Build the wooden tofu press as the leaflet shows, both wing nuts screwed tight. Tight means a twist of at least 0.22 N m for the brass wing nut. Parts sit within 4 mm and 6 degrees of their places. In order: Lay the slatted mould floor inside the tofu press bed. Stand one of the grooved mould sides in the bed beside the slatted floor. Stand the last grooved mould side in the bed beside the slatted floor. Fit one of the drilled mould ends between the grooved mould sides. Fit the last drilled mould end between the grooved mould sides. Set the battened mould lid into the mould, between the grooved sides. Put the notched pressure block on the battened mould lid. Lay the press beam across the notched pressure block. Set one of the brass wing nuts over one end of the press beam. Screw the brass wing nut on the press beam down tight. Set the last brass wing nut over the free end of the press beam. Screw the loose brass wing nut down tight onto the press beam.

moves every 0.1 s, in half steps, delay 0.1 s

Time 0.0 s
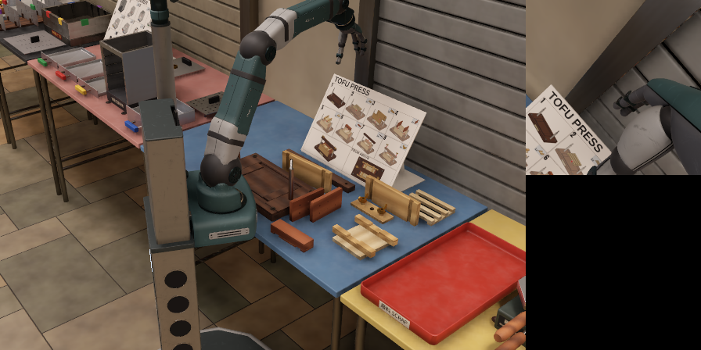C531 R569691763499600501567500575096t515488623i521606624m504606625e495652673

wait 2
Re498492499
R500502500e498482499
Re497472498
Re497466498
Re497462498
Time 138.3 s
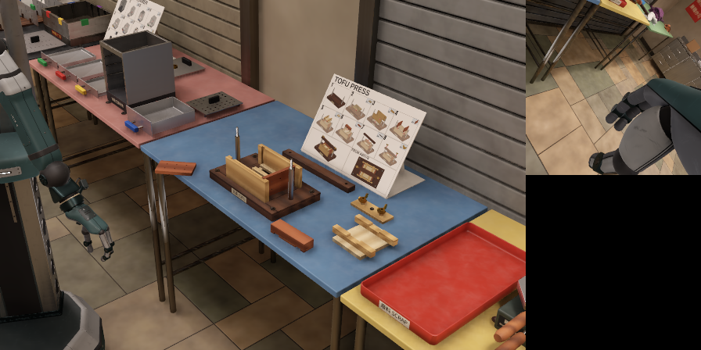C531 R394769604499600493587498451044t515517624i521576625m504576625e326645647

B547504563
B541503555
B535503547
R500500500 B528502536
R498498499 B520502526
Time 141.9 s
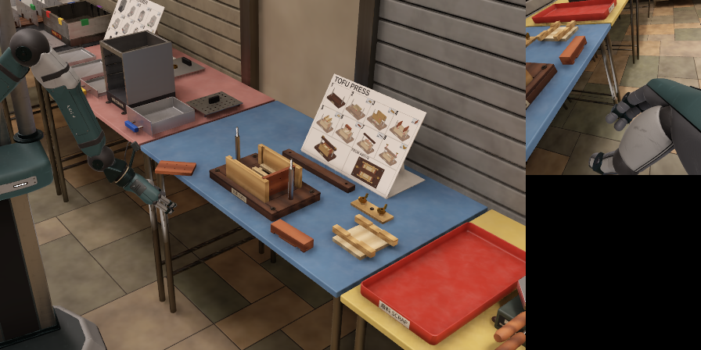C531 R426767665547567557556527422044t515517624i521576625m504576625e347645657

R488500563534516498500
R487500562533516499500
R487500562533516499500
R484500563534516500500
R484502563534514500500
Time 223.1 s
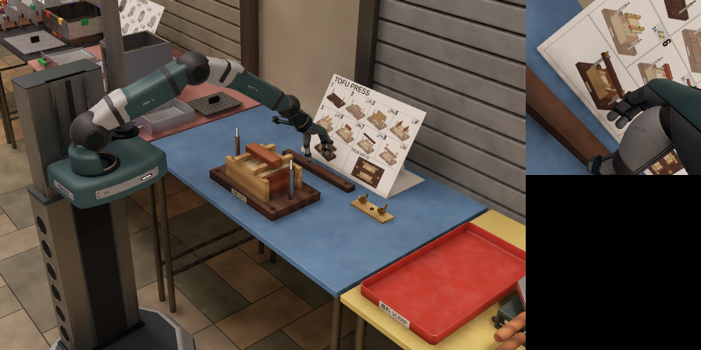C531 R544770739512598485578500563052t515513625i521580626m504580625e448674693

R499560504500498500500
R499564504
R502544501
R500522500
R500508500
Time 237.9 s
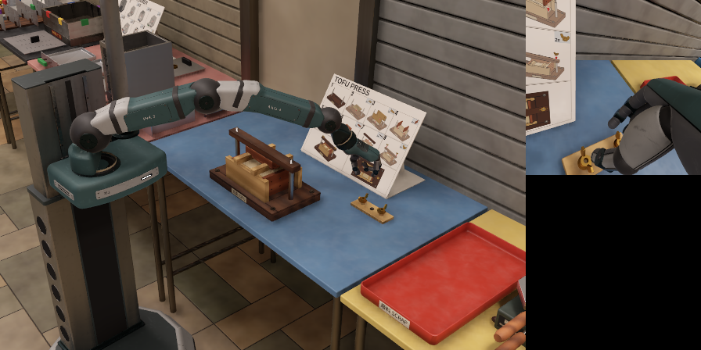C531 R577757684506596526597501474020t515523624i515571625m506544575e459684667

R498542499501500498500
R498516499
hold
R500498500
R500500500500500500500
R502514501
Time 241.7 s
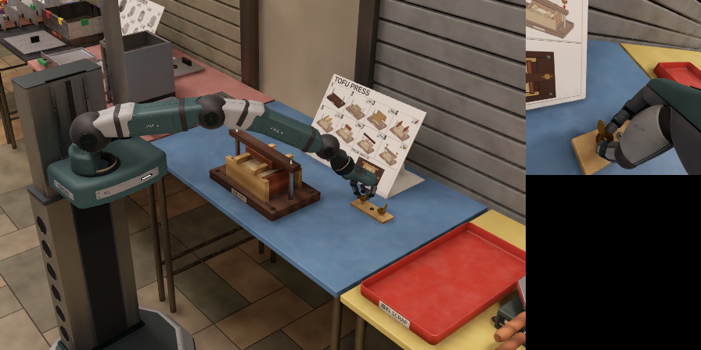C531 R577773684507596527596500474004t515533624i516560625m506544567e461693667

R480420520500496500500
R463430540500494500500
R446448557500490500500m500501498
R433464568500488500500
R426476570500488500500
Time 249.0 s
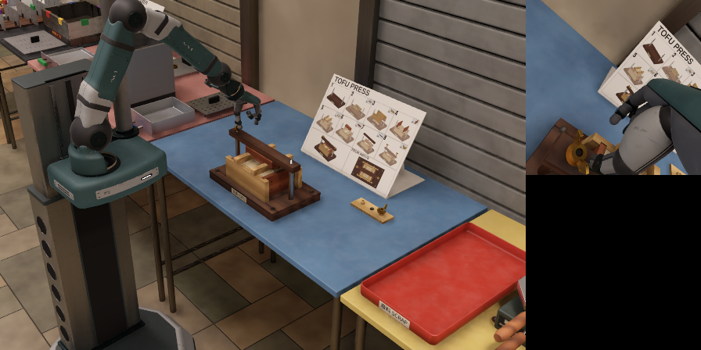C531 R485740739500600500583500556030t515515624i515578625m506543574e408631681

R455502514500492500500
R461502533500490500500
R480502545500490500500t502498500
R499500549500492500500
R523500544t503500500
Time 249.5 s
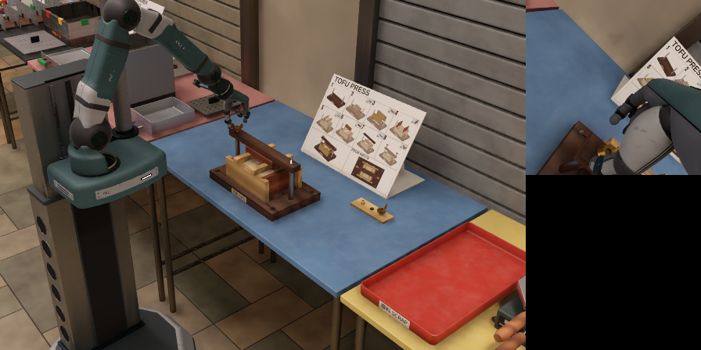C531 R477741746500600500577500564032t513513624i515578625m506543574e405631683

R538500530500502500500
R546500504500506500500t503503500
R546500484500510500500t502504500
R535500466501510498500t500505500
R520500453500510500500t498505500
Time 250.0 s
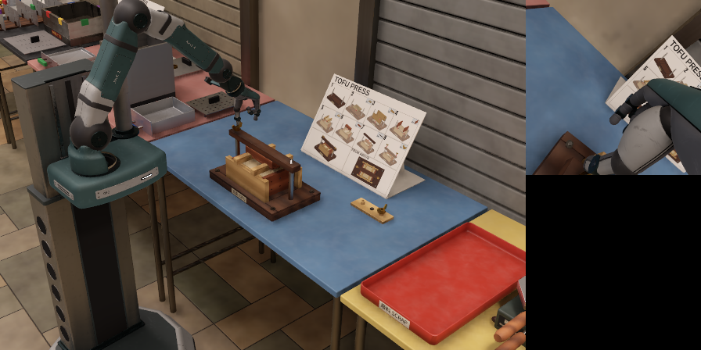C531 R487741746500600500580500560032t520513624i515578625m506543574e411633685

R497500450500508500500t495504500
R477500456t494502500
R457502474500498500500t494499500
R448502494500494500500t496497500
R454502519500490500500t498496500
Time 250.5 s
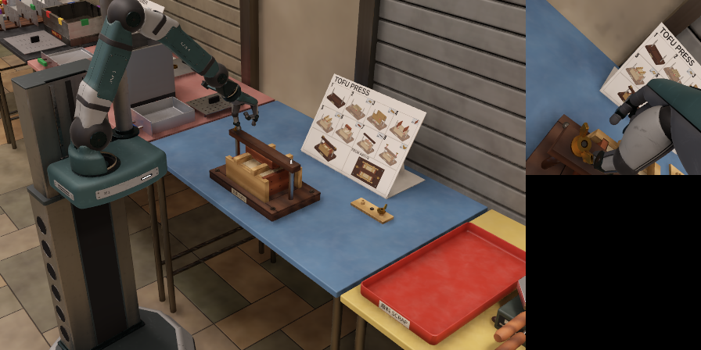C531 R482741738500600500582500557026t514520624i515578625m506543574e407631680

R466500537500488500500t500495500
R485502548500490500500t502495500
R503500550500492500500t503496501
R526500539500498500500t505498501
R542500523500502500500
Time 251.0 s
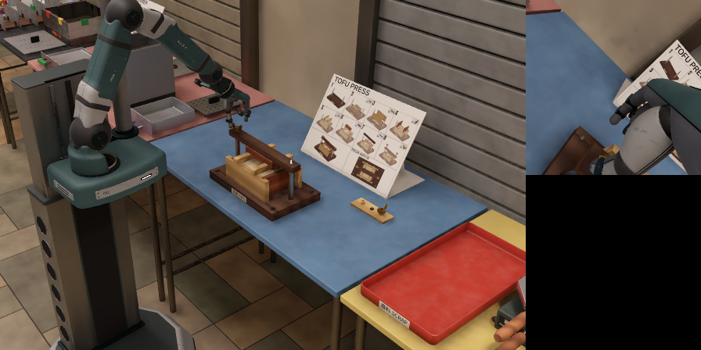C531 R478741748500600500577500564034t512511624i515578625m506543574e406631683

R547500500500508500500t504504500
R544500480500510500500t502506500
R530500462501510498500t500507499
R514500451501510498500t497507499
R491500451t494506499
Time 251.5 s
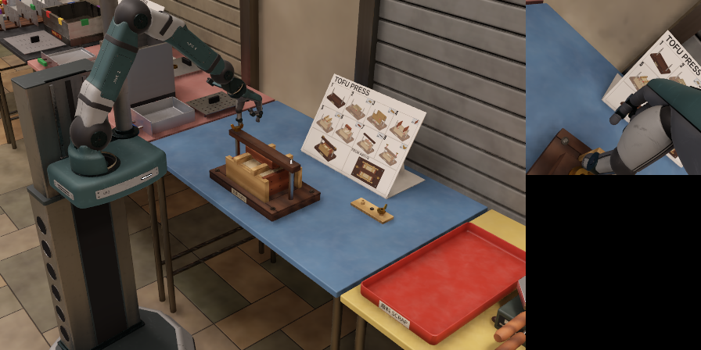C531 R487741745500600500581500559031t521515624i515578625m506543574e411633684

R473502458t493502500
R457502478499496502500t493499500
R450500501500494500500t496496500
R455500524500490500500t498495501
R469500539500488500500t501494501
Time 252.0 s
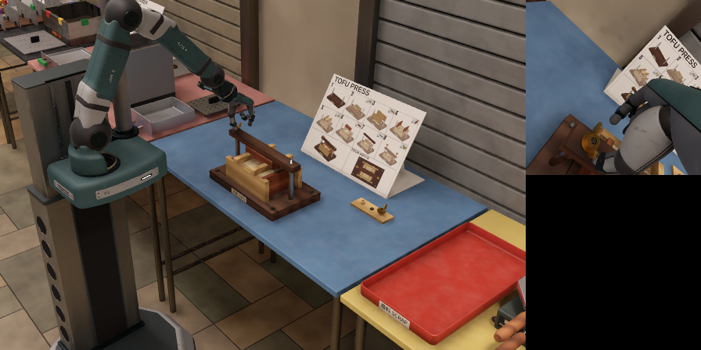C531 R479741739500600500581499559026t512520624i515578625m506543574e406630680

R490502547499490502500t502494501
R510502547500494500500t504496500
R530500537t505499500
R543500519500504500500t505502500
R548500495500508500500t504505500
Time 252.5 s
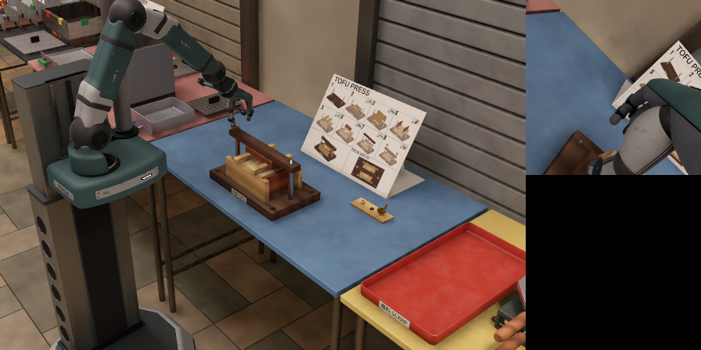C531 R482742749500600499577500563036t515509624i515578625m506543574e409633685

R543500475501510498500t502506500
R528500458501510498500t500507500
R509500450500510500500t497507500
R485500452t494505500
R466502462t492502500
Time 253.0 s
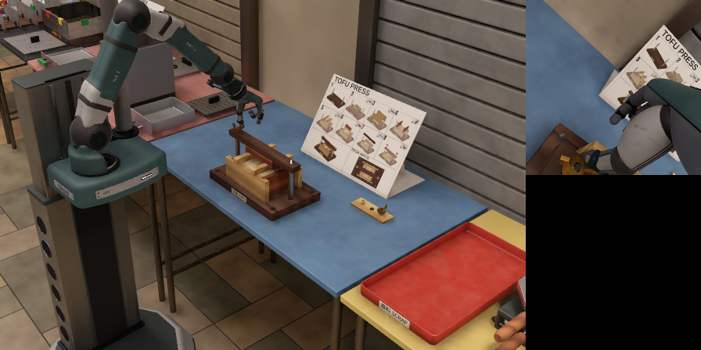C531 R487741742500600500582500557027t520519624i515578625m506543574e411633683

R453502483500496500500t494498500
R451500506500492500500t497495500
R460500528500490500500t499494500
R474500543500488500500t501494500
R495502548t502495500
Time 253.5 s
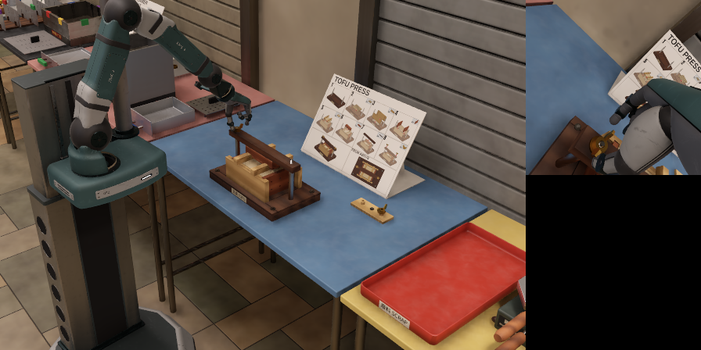C531 R477742743500600500578500562030t511516624i515578625m506543574e405630681

R514500545500496500500t504497500
R534500532
R545500516500504500500t505502500
R546500491500508500500t504505500
R538500471501510498500t502507500
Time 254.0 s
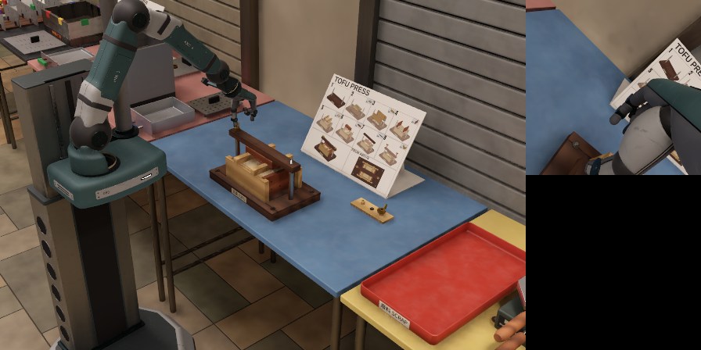C531 R484742749500600500578501562036t516509624i515578625m506543574e409633686

R517500460501508498500t499507500
R495500459500506500500t496507500
R488500472t493504500
Rt491499500
Rt491495501
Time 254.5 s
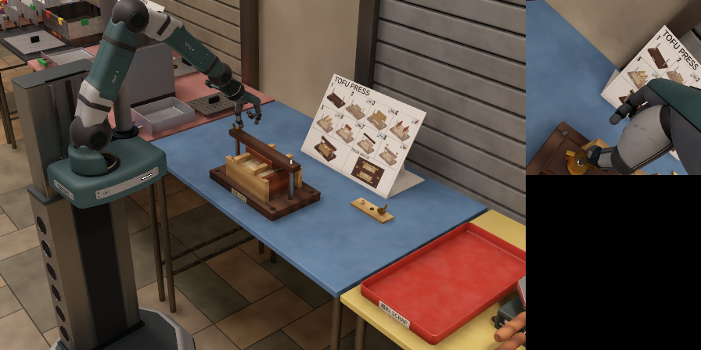C531 R486742742500600500582500558023t520523624i515578625m506543574e409632683

Rt490493501
Rt491492500
Rt493492500
R494502495t496492500
R490502493t499493500
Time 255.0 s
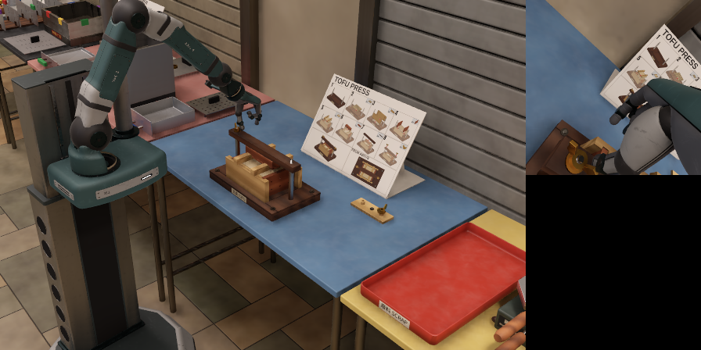C531 R486742742500600500582500558028t511518624i515578625m506543574e410632683

R489502492
R489502492t502494500
R489500495t503495500
R488500496t504496500
R487500498t505497500
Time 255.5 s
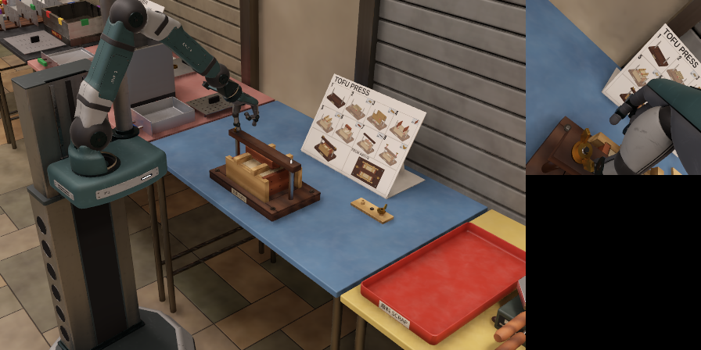C531 R483742740500600500581500558032t511514624i515578625m506543574e408631682

R487500498
R487500501500498500500t505497501
R486500502
R486500502500498500500t506496501
R488500503500498500500
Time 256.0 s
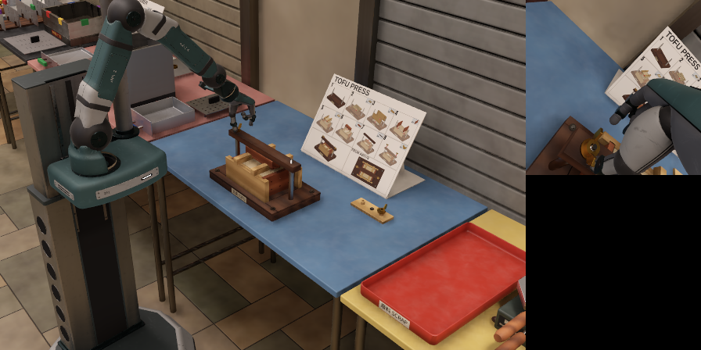C531 R481742740500600500580500559030t511516624i515578625m506543574e406631681

R498500499500500500500t508495500
R500500497t509495500
Rt510495500
hold
Rt511495501
hold
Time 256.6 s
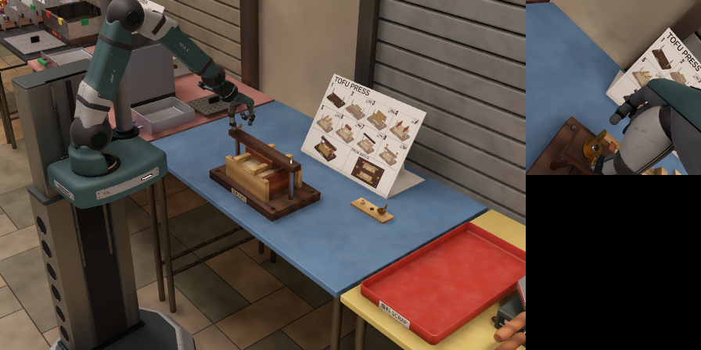C531 R481742741500600500580500560030t512516624i515578625m506543574e406631681

Rt512495501
hold
R494500498500500500500t513495500
R492500501500498500500
R491500506
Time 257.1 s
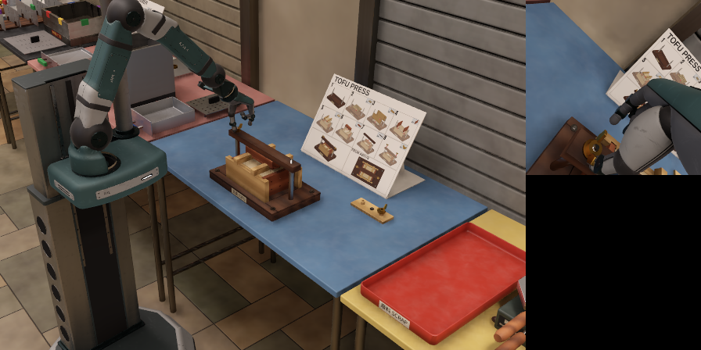C531 R480742741500600500580500561030t512516624i515578625m506543574e406631681

R491500509t514495500
R493500510500500500500
R494500508500500500500t518496500
R495500506t520497500
Rt523498500
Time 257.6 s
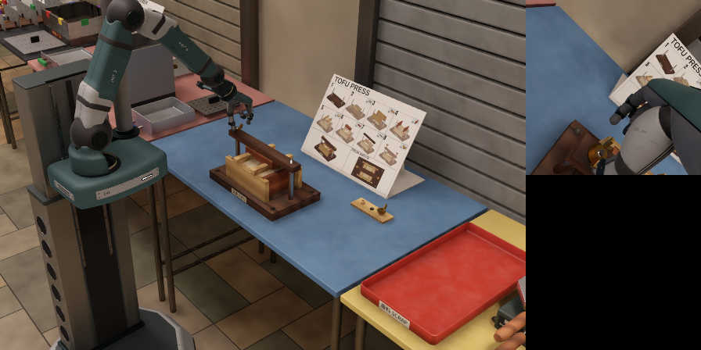C531 R479742743501600500578500562033t508513624i515578625m506543574e406631682

Rt525500500
Rt527501500
Rt528502500
Rt529503499
R500498497500504500500t530504499
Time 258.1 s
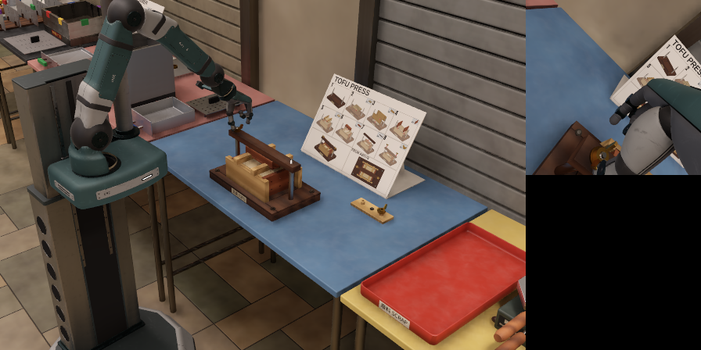C531 R479742744501600500578500563034t507512624i515578625m506543574e406631682

R499500502500502500500
R499500504t531505499
R499498504
R501498506t533507499
R502498507502504501500t534509499
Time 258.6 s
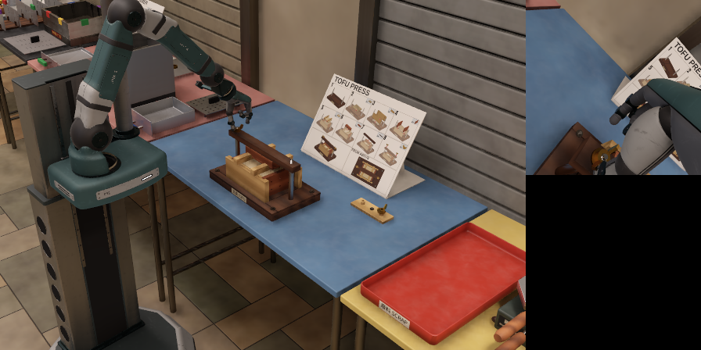C531 R479742744501600499577500564034t506511623i515578625m506543574e406631683

Rt535511498
R503498502t535513498
Rt535514498
Rt535516498
Rt536518498
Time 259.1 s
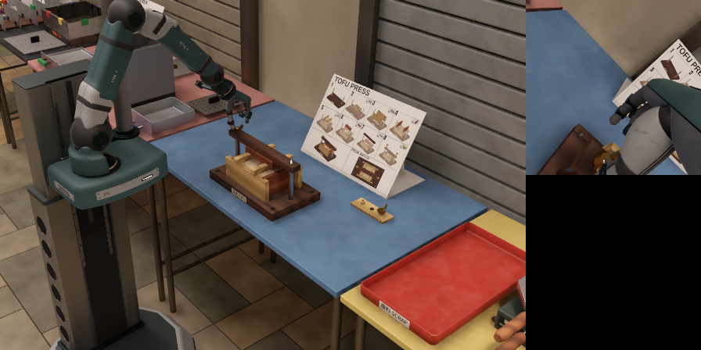C531 R478742745501600499576500565036t503509623i515578625m506543574e406631683

R506498495t536519498
R509498491502508501500t536520497
R509498487t536521497
R511498485502508501500t535521496
R511498485502508501500t534520496
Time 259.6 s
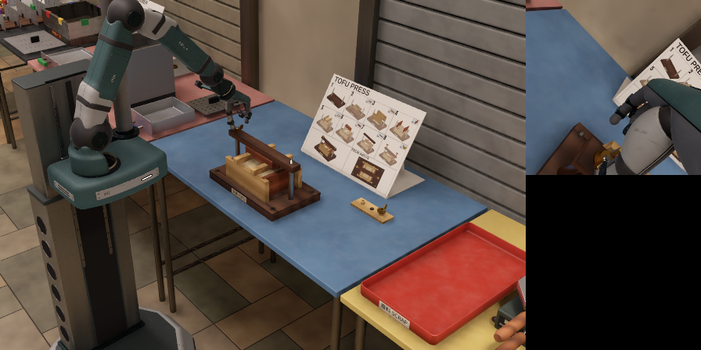C531 R478742745501600499576500565033t505513623i515578625m506543574e406631683

R509498487502508501500t532519495
R509498487503508500500t530518495
R508498489
R508498489502506501500
R510498490502506501500t523514496
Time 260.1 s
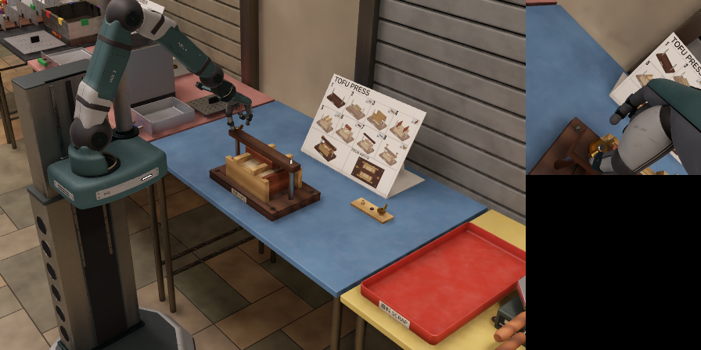C531 R479742741501600499578500562027t517519624i515578625m506543574e406631682

R513494489502506501500t521512496
R516488492503506500500t518510497
R516476495503506500500t517508497
R512462497t513507497
R507452500t510507497
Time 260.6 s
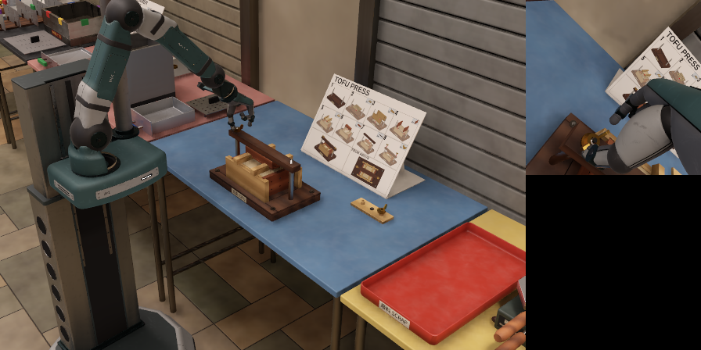C531 R481740739500600499580500560026t528520624i515578625m506543574e405630679

R503454500t507505498
R502466497t489494502
Rt484490503
Rt485490502
Rt488494501
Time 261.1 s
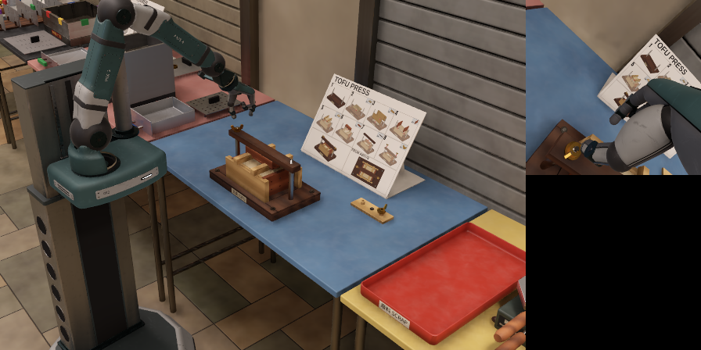C531 R481732738501600500581500559025t527521624i515578625m506543574e401628677

R500500500500500500500
hold
R504500501t499506500i500496501
R524508500502508501500
R547518497506516502500t500506500i500496500
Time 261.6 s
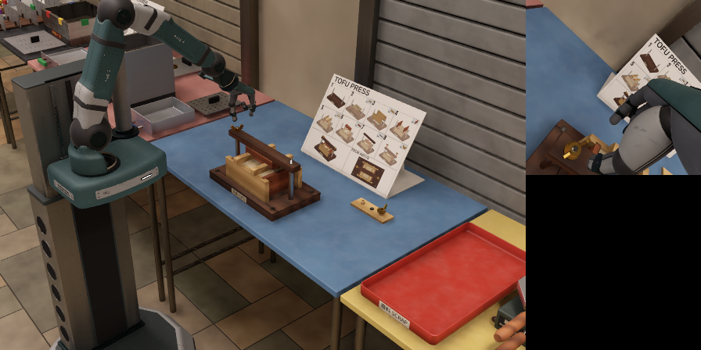C531 R482732738501600500581500558028t516517625i515577626m506543574e403629678

R572530493510524503500t500502499
R588534488512528504500t500509498i501490498m500500499
R596536484512530504500t500501500i500499500m500501500
R598536478513530502500t500509499i501491499m500500499
R597536472513530502500t499499500i499501500m500500501
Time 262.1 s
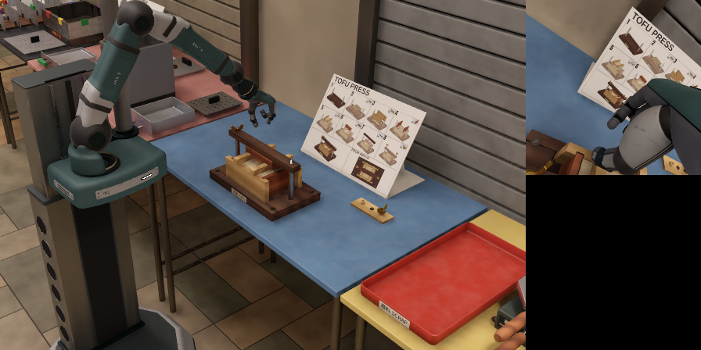C531 R502740736498600509592499538017t516525624i516570625m507544574e419637682

R597536469513530502500t499497500i499502500
R595536468513528502500
R595536465513528499500t500497501
R594536460513528499500
R592536456514528501500
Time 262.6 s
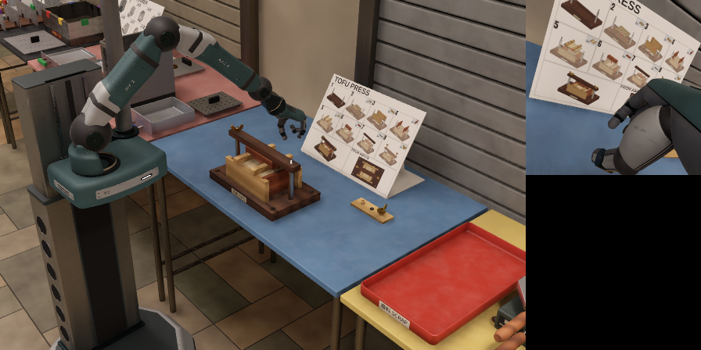C531 R524748730499598520599498516020t515523624i515571625m507543574e431646683

R590534454514528501500
R590534452513528499500
R588534448513526499500
R585534445513526499500
R584534443513526499500
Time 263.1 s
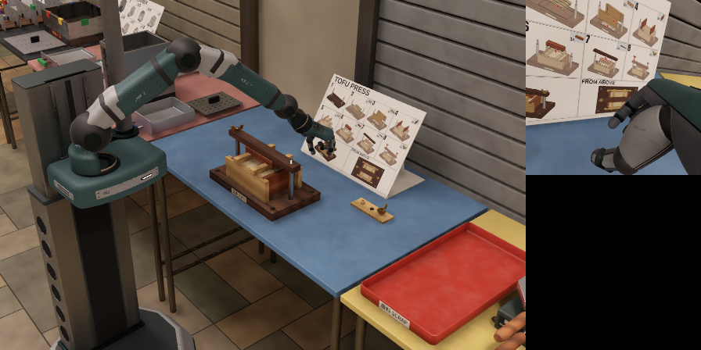C531 R547757720504595531600499491020t515522625i515571625m507543574e446661681

R580532442513526499500
R565526451511520498500
R547518463507514498500
R527508477504508498500
R510502490
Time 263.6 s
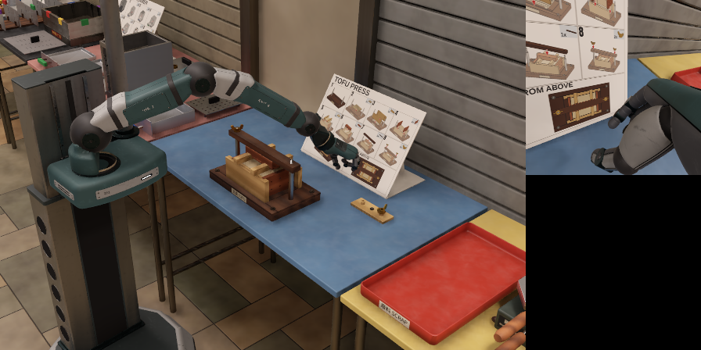C531 R565765708510592538596501472020t515522625i515571625m507543574e455676676

hold
hold
hold
hold
B505500498
B518500494
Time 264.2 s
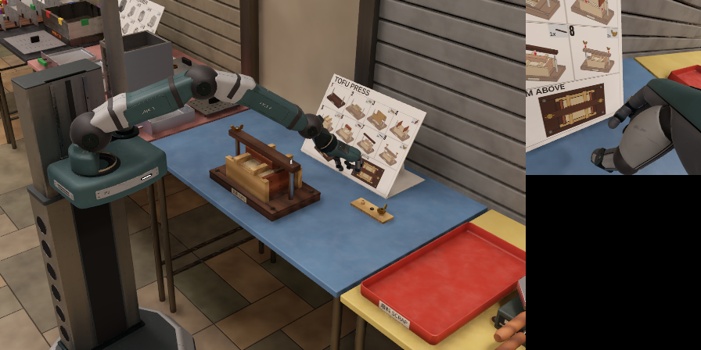C531 R567765706511591539596501471020t515522625i515571625m507543574e456677676

B534500489
B547499482
B554499479
B553499481
B545499486
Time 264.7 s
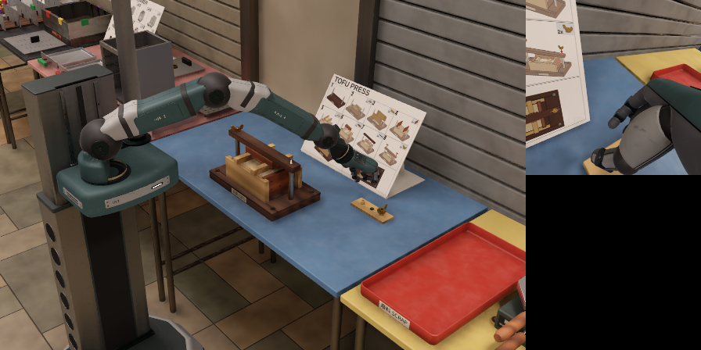C531 R582765682513591538594501467020t515522625i515571625m507543574e471677654

B531499489
hold
hold
hold
hold
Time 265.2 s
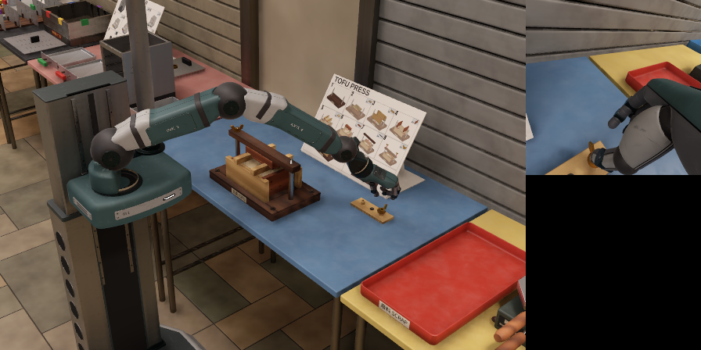C531 R589765668514591538593501464020t515522625i515571625m507543574e476677646

hold
hold
hold
R498498496 B500500500
R498496493501500498500
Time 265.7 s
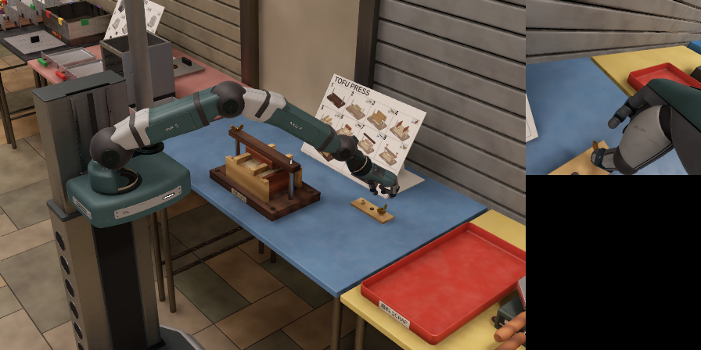C531 R589765669514591538593501464020t515522625i515571625m507543574e476677646

R498496493
hold
R498500499500500500500
R500500500
R500502500
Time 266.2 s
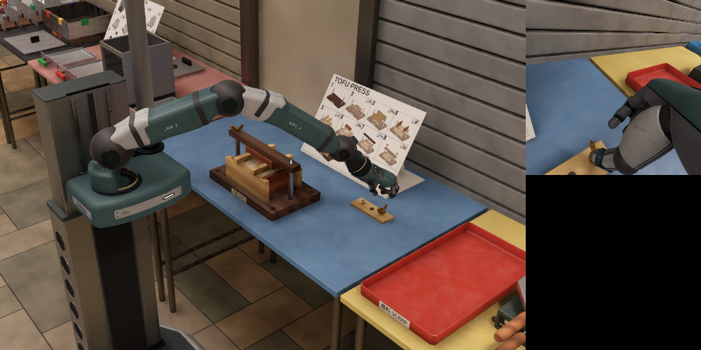C531 R589765668515591538593500464020t515522625i515571625m507543574e476676646

R500518500
R500536500
R500546500
R500542500
R500538500
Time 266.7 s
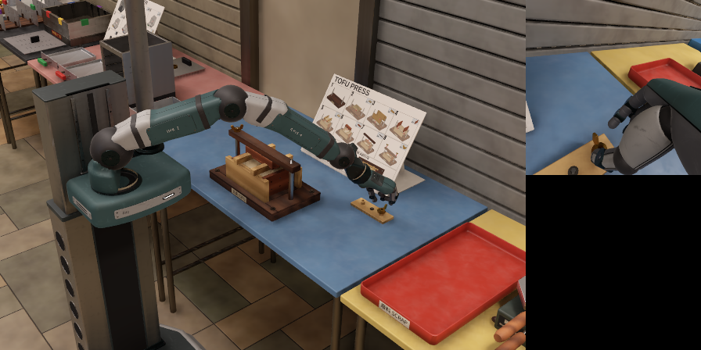C531 R589772668515591538593500464020t515522625i515571625m507543574e477680646

R500532500
R500524500
R501514498
hold
R498502499
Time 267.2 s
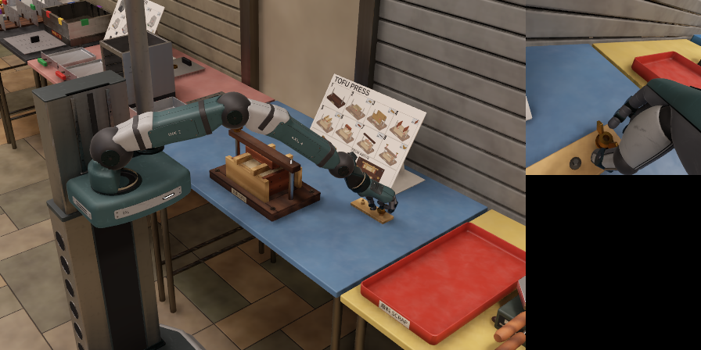C531 R589778668515591538593500464020t515522625i515571625m507543574e479685646

hold
Rt500506500i500497501
hold
Rt500506500i500496500
Rt500505500i500493500
Rt500504500i500493500
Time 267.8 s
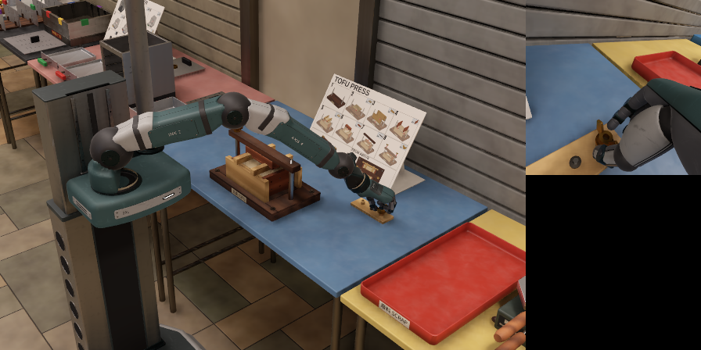C531 R589778668515591538593500464013t515528625i515569626m507543574e479685646

Rt500504500i500494500
Rt500505500i501493500
Rt499500500i501493500
Rt500503499i501495499m500500499
Rt500508497i501492497m500500497
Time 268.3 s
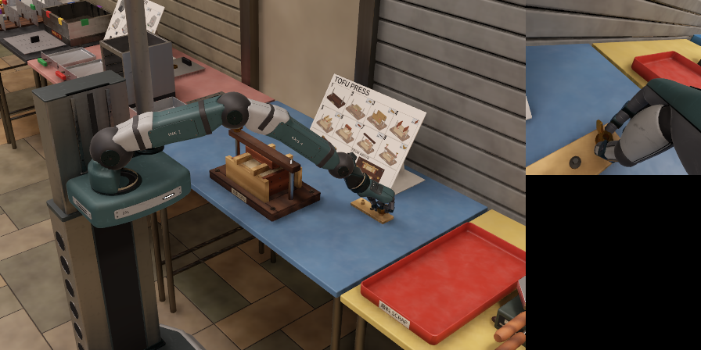C531 R589778668515591538593500464006t515531625i516560627m507543574e479685646

Rt501511497
Rt501512497i501491497m500500497
Rm500500497
Rm500500497
Rt501507498i501494498m500500497
Rm500500497
